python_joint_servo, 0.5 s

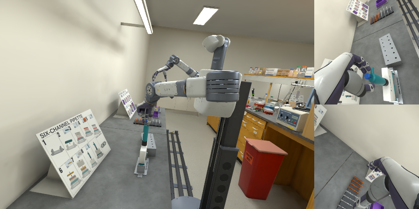R joints 82 103 -51 129 -86 81 -151, 375 -408 462, 0 0 -100, 100 0 0, 96, tips 15 -12 123, 21 106 124, 4 106 125, -13 107 122, -28 104 102. L joints 104 66 -112 122 99 -44 -18, 445 187 274, 0 2 -100, -39 92 2, 33, tips 15 -23 125, 24 -70 125, 7 -71 125, -10 -41 66, -21 -39 59. Torso joints 804. Base. Camera 434 1026 565, -4 -98 -22, -99 2 12
right.servo_j([1.432, 1.793, -0.884, 2.249, -1.501, 1.406, -2.634])
right.gripper.move(0.096)
right.move_thumb(0.015, -0.012, 0.123)
right.move_index(0.021, 0.106, 0.124)
right.move_middle(0.004, 0.106, 0.125)
right.move_ring(-0.013, 0.107, 0.122)
right.move_little(-0.028, 0.104, 0.102)
left.servo_j([1.807, 1.159, -1.960, 2.130, 1.734, -0.766, -0.308])
left.gripper.move(0.033)
left.move_thumb(0.015, -0.023, 0.125)
left.move_index(0.024, -0.070, 0.125)
left.move_middle(0.007, -0.071, 0.125)
left.move_ring(-0.010, -0.041, 0.066)
left.move_little(-0.021, -0.039, 0.059)
torso.move(0.804)
base.move(0.000, 0.000, 0.000)

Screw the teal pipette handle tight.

right.servo_j([1.436, 1.788, -0.882, 2.244, -1.500, 1.414, -2.635])
left.servo_j([1.599, 1.149, -1.736, 2.371, 0.940, -1.096, 1.023])
left.move_thumb(0.015, -0.022, 0.125)
left.move_index(0.024, -0.071, 0.125)
torso.move(0.802)
